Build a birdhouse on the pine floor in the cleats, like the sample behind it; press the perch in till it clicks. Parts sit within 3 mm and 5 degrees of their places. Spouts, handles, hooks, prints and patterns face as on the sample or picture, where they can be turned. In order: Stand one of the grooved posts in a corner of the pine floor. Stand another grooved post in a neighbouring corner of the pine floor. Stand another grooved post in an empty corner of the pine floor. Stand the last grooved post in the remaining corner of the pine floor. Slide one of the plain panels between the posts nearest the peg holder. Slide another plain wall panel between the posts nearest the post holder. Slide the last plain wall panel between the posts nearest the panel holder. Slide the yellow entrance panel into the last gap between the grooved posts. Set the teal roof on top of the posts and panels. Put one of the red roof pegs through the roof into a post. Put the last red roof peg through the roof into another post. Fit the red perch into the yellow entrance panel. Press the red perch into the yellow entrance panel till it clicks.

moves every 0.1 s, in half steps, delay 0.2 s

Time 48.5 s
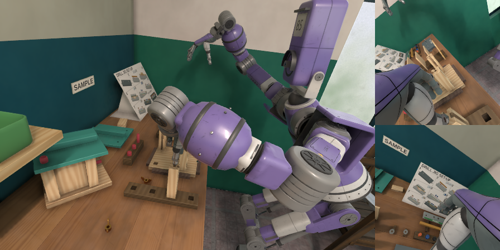C527 R519537514500600500408500539096t515488623i521606624m504606625r487607622e589538536 L500587368500600501487501401039t515480625i524426625m506426626r490460566e559557320

hold
hold
L501516502498500501500
L499534503499502503500t500497500i500502501m500503500
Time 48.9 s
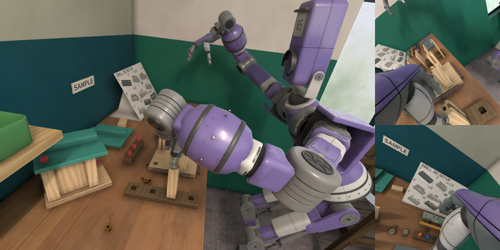C527 R519537514500600500408500539096t515488623i521606624m504606625r487607622e589538536 L499587367500600500487500401039t515480625i524426625m506426626r490460566e559557320

L498544501t500496500i500504501m500504500
L499540498t500496500i500504500
L500526500t500491498i499504499m500505498r500500499
Lt500499500i500502500m500501500r500500501
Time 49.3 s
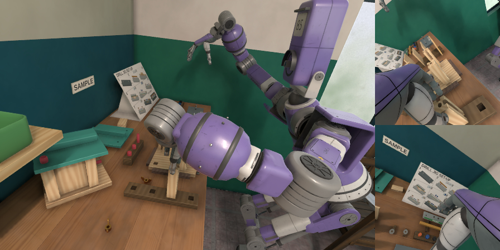C527 R519537514500600500408500539096t515488623i521606624m504606625r487607622e589539536 L499595367499600500486500401032t515477625i524429626m506430626r490460566e559560319

Lr500500501
Lt500496500i500502500m500502500r500500501
Lt502478494i499511497m500511496r500500497
Lt504464485i498518494m500518492
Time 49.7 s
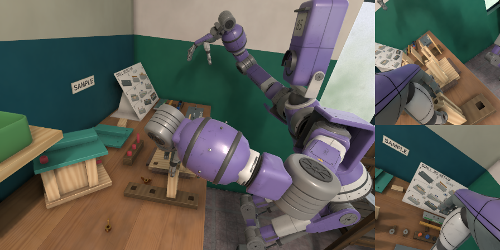C527 R519537514500600500408500539096t515488623i521606624m504606625r487607622e589538536 L499596367499600500486500401029t515475624i524431626m506431625r490460567e560561319

Lt504461482i498521493m499520491
Li497521493m499520491r500500497
hold
Lr500500497
Lr500500497
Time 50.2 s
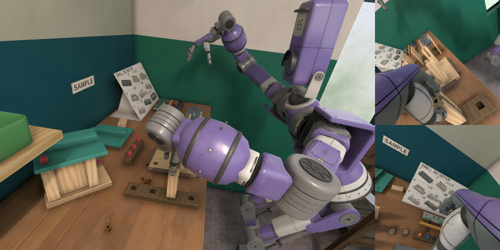C527 R519537514500600500408500539096t515488623i521606624m504606625r487607622e589538536 L499596367499600500486500401023t515471624i524432625m506433625r490460562e560561319

hold
L500498500r500499497
L500486500
L500474500
